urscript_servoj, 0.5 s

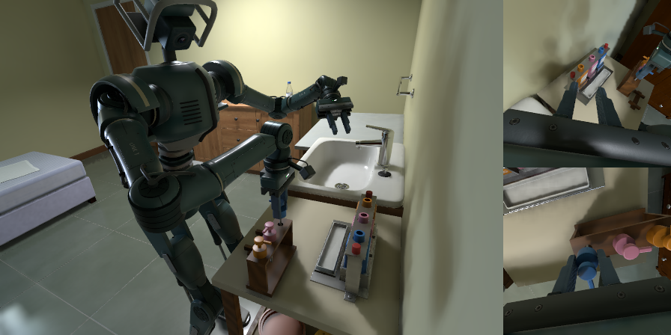R joints 65 32 -74 109 -109 99 73, 408 -99 146, 1 0 -100, -1 -100 0, 32. L joints 34 54 -22 110 -87 63 -29, 502 195 285, 42 -73 -53, -87 -49 -1, 30. Torso joints 446. Base. Camera 642 -641 546, -45 79 -42, 88 46 -8
servoj([1.1414, 0.5618, -1.2852, 1.9097, -1.9051, 1.7248, 1.2826]) # right
rq_move(181) # right
servoj([0.5975, 0.9512, -0.3817, 1.9165, -1.5134, 1.1009, -0.5133]) # left
rq_move(186) # left
set_torso([0.446])
set_base([0.000, 0.000, 0.0000])

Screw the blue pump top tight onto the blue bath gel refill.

servoj([1.4174, 0.5411, -1.3235, 1.8076, -1.6633, 1.7676, 1.0781]) # right
rq_move(200) # right
servoj([0.6012, 0.9503, -0.3823, 1.9152, -1.5130, 1.1032, -0.5120]) # left
set_torso([0.445])
